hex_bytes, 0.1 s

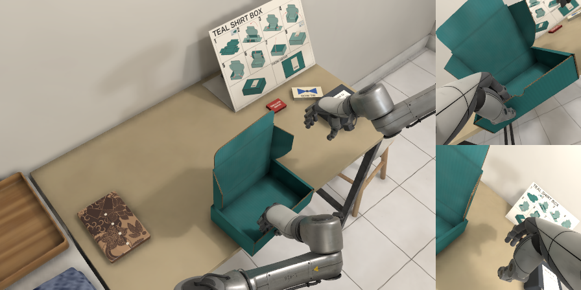R 317 1009 904, -4 100 4, -70 -5 72, 56, tips 13 14 134, 25 86 136, 7 87 135, -11 87 131. L 165 1097 614, -12 99 12, 69 17 -71, 2, tips 17 -40 135, 25 -58 136, 6 -58 136, -11 -58 132. Base. Camera 1148, 1 77 64, 100 -1 0

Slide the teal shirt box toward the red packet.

80080080080080080074F8008008008008008008008008008008008008057A180E7FE7FF80FFFF7FF7C57DD7FB80A7E98018017EA800800800800800800
